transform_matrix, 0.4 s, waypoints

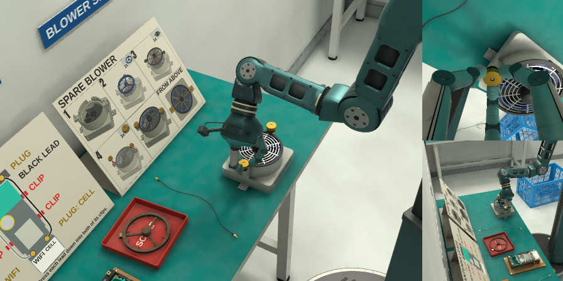R 344 181 89, 0 0 -100, 48 -88 0, 21, tips 0 -18 152, 16 9 152, -17 10 152. Camera -400 712 1076, 61 -36 -70, -57 -82 -7
matrix: 0.880 0.476 -0.004 0.344 0.476 -0.880 0.000 0.181 -0.004 -0.002 -1.000 0.089; gripper: 0.021; thumb: 0.000 -0.018 0.152; index: 0.016 0.009 0.152; middle: -0.017 0.010 0.152

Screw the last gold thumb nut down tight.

matrix: 0.992 0.123 0.003 0.343 0.123 -0.992 -0.002 0.182 0.003 0.002 -1.000 0.090; gripper: 0.005; thumb: 0.000 -0.007 0.147; index: 0.000 0.000 0.143; middle: -0.002 0.000 0.143
